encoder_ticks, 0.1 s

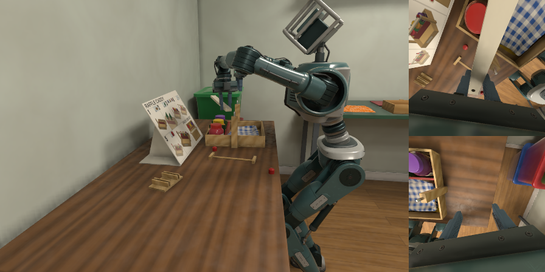R joints 121 72 -103 94 101 -105 2, 427 -423 1031, 1 1 -100, 35 -94 0, 68. L joints 115 18 -102 90 113 -98 3, 435 74 1006, -7 20 -98, -92 -40 -1, 27. Torso joints 325. Base. Camera 245 1287 1248, 23 -93 -30, -97 -23 -3
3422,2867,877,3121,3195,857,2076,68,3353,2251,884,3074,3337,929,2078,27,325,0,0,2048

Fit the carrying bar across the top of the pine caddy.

3422,2867,877,3121,3195,857,2076,68,3343,2172,906,3023,3313,911,1971,0,325,0,0,2048
